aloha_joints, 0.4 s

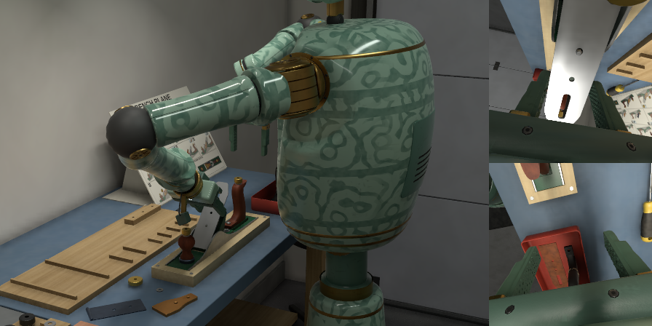R joints 102 47 -111 131 109 -88 20, 374 -177 1073, 1 1 -100, 100 0 1, 80. L joints 83 53 -121 124 92 -21 153, 347 84 995, -2 -73 -69, 100 -1 -1, 50. Torso joints 457. Base. Camera -453 1501 1616, 43 -85 -30, -89 -45 0
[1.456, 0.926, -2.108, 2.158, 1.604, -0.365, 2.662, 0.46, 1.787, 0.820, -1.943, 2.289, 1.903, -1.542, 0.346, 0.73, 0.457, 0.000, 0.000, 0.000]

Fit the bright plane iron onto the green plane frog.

[1.426, 0.891, -2.091, 2.129, 1.553, -0.362, 2.706, 0.37, 1.787, 0.821, -1.943, 2.287, 1.903, -1.543, 0.344, 0.73, 0.457, 0.000, 0.000, 0.000]
